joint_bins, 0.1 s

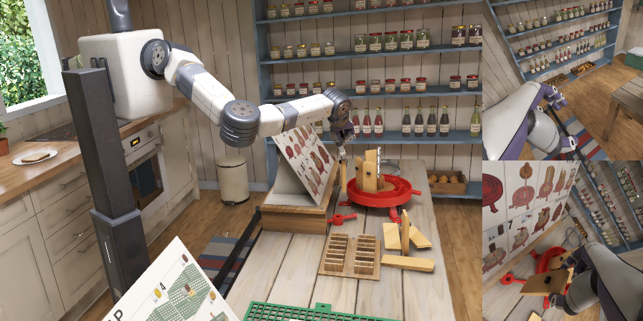R joints -21 61 23 90 86 -58 -59, 441 -563 269, 12 -17 -98, 80 61 0, 27, tips 16 17 124, 15 74 125, 6 44 67, -10 41 60, -21 40 55. L joints 16 83 -23 122 60 -39 64, 520 316 421, 20 -46 -86, -97 -20 -12, 53, tips 15 -13 124, 24 -81 126, 7 -81 125, -10 -40 66, -21 -39 60. Torso joints 907. Base. Camera -675 -1285 744, 64 69 -34, 71 -70 -11

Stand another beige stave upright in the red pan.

148 129 106 130 109 132 158 33 128 128 128 128 128 128 128 128 128 128 128 128 128 128 128 128 128 128 128 128 128 128 141 128 128 128 128 128 128 128 128 128 128 128 128 128 128 128 129 128 128 128
